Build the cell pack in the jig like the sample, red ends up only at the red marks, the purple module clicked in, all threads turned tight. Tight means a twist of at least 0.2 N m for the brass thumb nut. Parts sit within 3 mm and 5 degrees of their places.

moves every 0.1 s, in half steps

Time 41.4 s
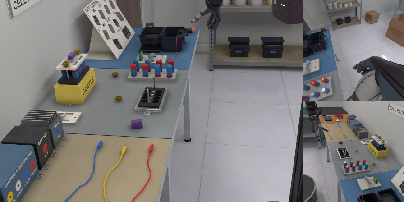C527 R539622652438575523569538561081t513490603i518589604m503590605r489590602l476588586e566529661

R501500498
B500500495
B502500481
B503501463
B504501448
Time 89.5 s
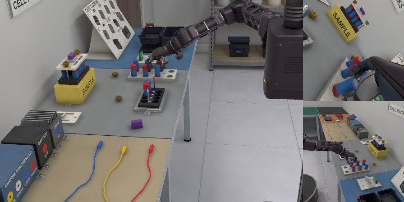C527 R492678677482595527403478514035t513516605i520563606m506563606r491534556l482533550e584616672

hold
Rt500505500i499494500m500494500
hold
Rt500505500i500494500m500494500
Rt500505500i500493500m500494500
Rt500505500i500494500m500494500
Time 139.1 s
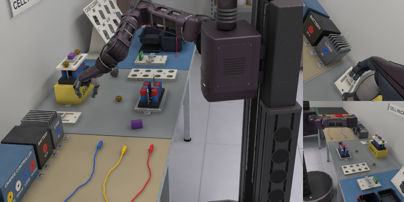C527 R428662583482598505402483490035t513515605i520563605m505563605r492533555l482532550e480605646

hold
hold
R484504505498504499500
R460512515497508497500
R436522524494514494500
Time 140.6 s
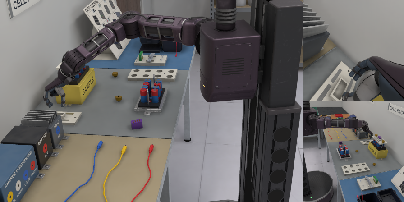C527 R396677596499600500401499516035t513515605i520563605m505563605r492533555l482532550e471614633

hold
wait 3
R505498497
hold
hold
hold
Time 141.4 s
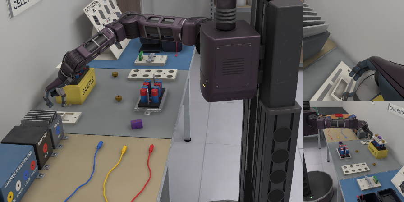C527 R396677596499600500401499516035t513515605i520563605m505563605r492533555l482532550e471614633

R501504498501500498500t500494500i500506500m500506500
R501508498t500485500i500515500m500515500
R501512498t500486500
R501512498
R501512498
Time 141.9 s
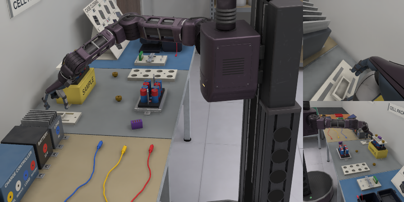C527 R396680596500600500401500516063t512502605i520577605m505577606r492533555l482532550e471615632

R501512496
R501512496
R501512498
R501516498
R501520498
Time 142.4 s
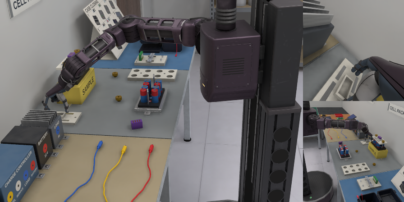C527 R395683596500600500401500516064t512501605i520578605m505578605r492533555l482532550e470617631

R501524498e498506493
R502524499
R502516499
hold
hold
Rt500505500i500495500m500495500
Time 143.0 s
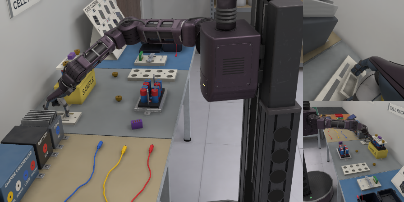C527 R395687596500600500401500516064t512501605i520578605m505578605r492533555l482532550e470619630

hold
Rt500505500i500495500
Rt500505500i500495500m500495500
Rt500504500i500495500m500495500
Rt500504500i500495500m500495500
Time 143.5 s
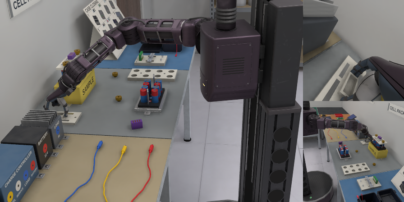C527 R395687596500600500401500516050t513507605i520569605m505571605r492533555l482532550e470619630

Rt500499500i500495500m500495500
Ri500495500m500495500
Ri500500499m500495500
Ri500501500m500495500
Rt501511499i500495499m500496499r500500499
Rt501523497i499489499m500491498r500500498l501501498
R502496499t502532494i499484498m499486496r500500497
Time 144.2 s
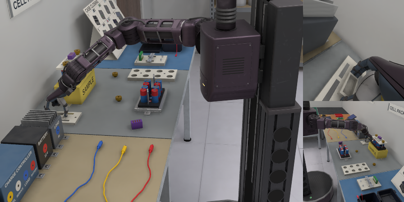C527 R395687596500600500401500516046t513508604i520566605m505566605r492533555l482533549e470619630

R502474499
R501448498t502531493i498483497m499483495r500500498l500500498
R501426498r500500498l500500498
R502416499r500500498
R502416499
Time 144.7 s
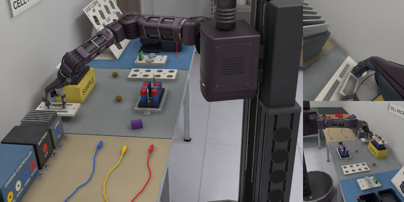C527 R395676596500600500401500516044t512509605i519566605m505566605r492533551l482533546e471613632

R501414498r500500498l500500498e506458506
R501416498e506456502
R502418499e508458502
R502416499r500501498l500501499e508462502
R502416499e506464500
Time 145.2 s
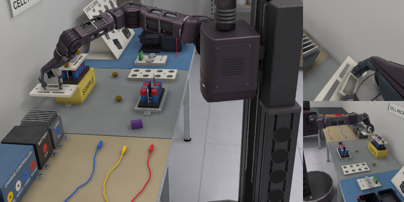C527 R395656596500600500401500516044t512509605i519566605m505566605r492534549l482534544e473603633

R502416499e507464498
R502418499e507464496
R501424498r500501499l500501499
R501434496
R503456497
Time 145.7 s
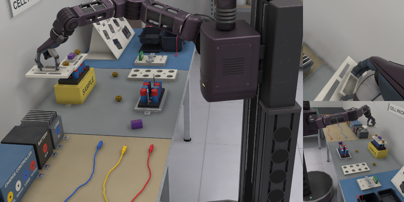C527 R395637596500600500401500516044t512509605i519566605m505566605r492535547l482535543e474595632

hold
hold
hold
B499501499
B492505490
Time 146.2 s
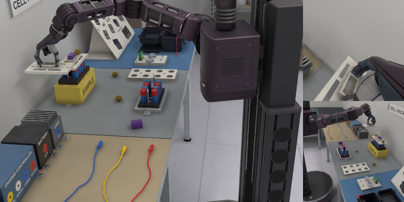C527 R396635596500600500401500516044t512509605i519566605m505566605r492535547l482535543e474594632

B480512473
B466521456
B458527444
Rt501531493m500485496r499501500 B454530439
B457527443
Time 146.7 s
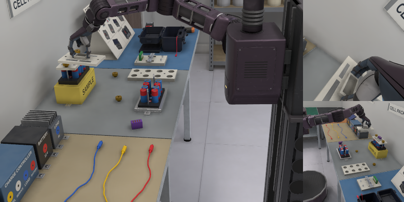C527 R426634614500600500406500533044t512509605i519566605m505566605r492536547l482535543e505594635

B465522453
B478515469
B491506487
hold
hold
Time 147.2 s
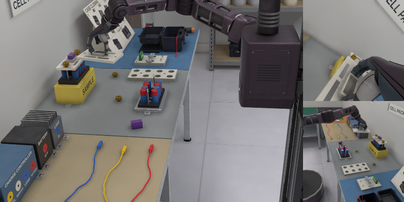C527 R438635620500600500409500540044t511509605i519566605m505566605r491536547l481535543e524595634

hold
R504494495
hold
hold
hold
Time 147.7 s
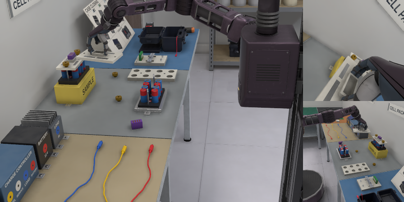C527 R438635620500600500409500540044t511509605i519566605m505566605r491536547l481535543e523594634

R513506500500484500500
R523512501500468500500
R530518503500458500500
R530518503500458500500
R529518502500458500500
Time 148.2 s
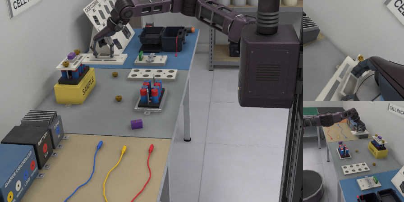C527 R443639621500600500401500514044t511509605i519566605m505566605r491536547l481535543e529598641

R529518501500458500500
R529518501500458500500
R529518501500456500500
R529518502500456500500
R529518502500458500500e523518520
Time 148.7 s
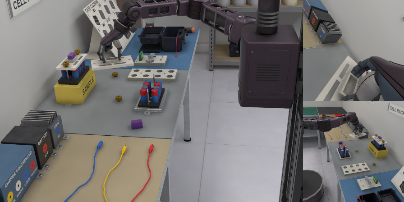C527 R450644622500600500402500478044t511509605i519566605m505566605r491536547l481535543e535604648

R530518503500458500500t503531493e522516517
R529518502500458500500e519516514
R529518502500458500500
R529518502500458500500
R529518502500458500500
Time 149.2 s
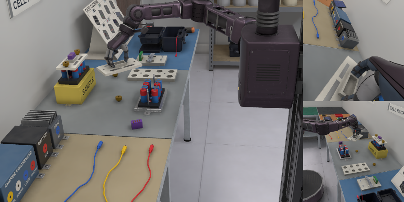C527 R457649623500600500416500446044t511509605i519566605m505566605r491536547l481535543e539608651

R529518502500458500500
R530518503501458498500
R530518503501456498500
R529518502500456500500
R527520500500458500500
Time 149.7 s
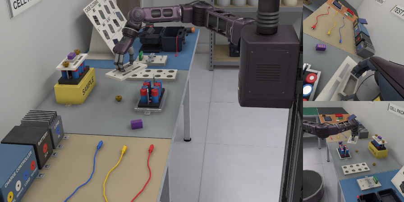C527 R463654624500600500441500419044t512509605i519566605m505566605r491536547l481535543e540613652

R529518501500458500500
R529518501500458500500
R529518502500458500500
R527520502500458500500
R525522501500462500500
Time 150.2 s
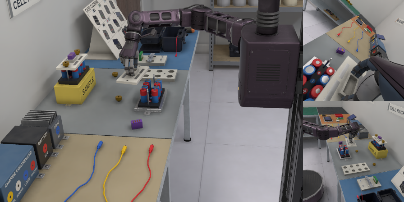C527 R470659625500600500473499404044t512509605i519566605m505566605r491536547l481535543e539617652

R521522500500468500500
R515514500502482501500
Re497472497
R502498499
R501498498501500498500t504531492
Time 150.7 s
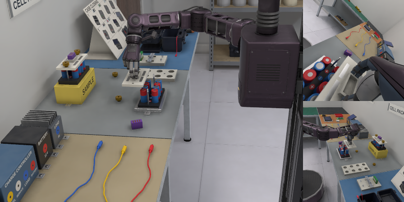C527 R472661625499600500483500401044t512509605i519566605m505566605r491536547l481535543e539618651

hold
hold
hold
R521498494
R540500491e537488522
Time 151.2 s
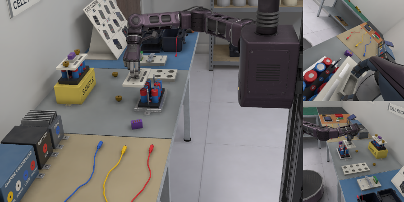C527 R474662625500600500484500401044t513509604i519566605m505566605r491536547l481535543e539618651

R557504490501500498500e550482528
R560504489
R552506489499502496500
R538502491
R523502494
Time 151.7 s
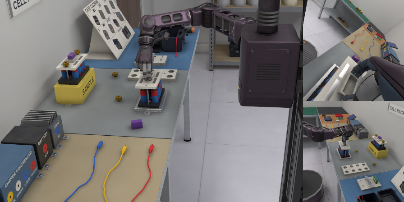C527 R486663623502600500483501402044t513509604i519566605m505566605r491536547l481535543e550616657

R509502497t501531493
R501504498e499494502
R499508498e498496501
R501510498e498500501
R502512499e499504502
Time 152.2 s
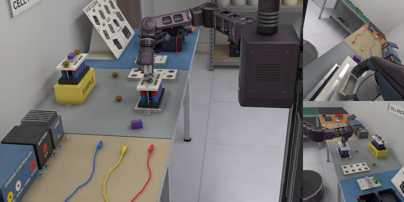C527 R486665623503600500483500402044t512509604i519566605m505566605r491536547l481535543e551616657

hold
R501502498
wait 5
R501498498
hold
hold
R501506498
R501512498
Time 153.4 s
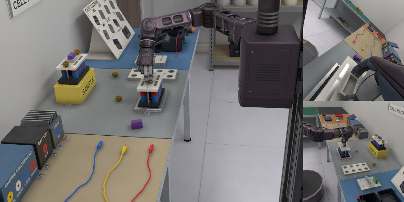C527 R486666623502600500483500402044t512509604i519566605m505566605r491536547l481535543e551616657

R501516498
R501514498
R501512498
R501510498
hold
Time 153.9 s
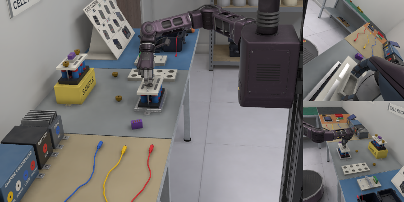C527 R486670623502600500483500402044t512509604i519566605m505566605r491536547l481535543e550618657

hold
Rt501524496i500487498m500489498
Rt500508500i500496500m500496500
Rt500499500i500501500m500501500
Rt500497500i499503500m500503500
Rt500496500i499505500m500505500
Rt500495500i500508500m500509500r500500501l501498502
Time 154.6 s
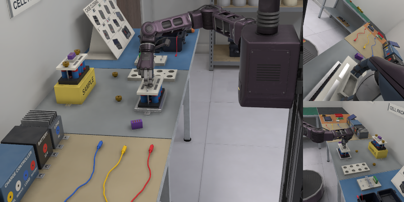C527 R486670623502600500483500402050t512506605i519568606m505568605r491536547l481535543e550618657

Rt501497500m500510500r500498505l500499502
Rt501500499i501506499m500509500r500499504l500498505
R501500498t500502500i501501500l500499503
R501486496t500502500i500499500m501504501r501499503l500500501
R501470496i500498500l501499502
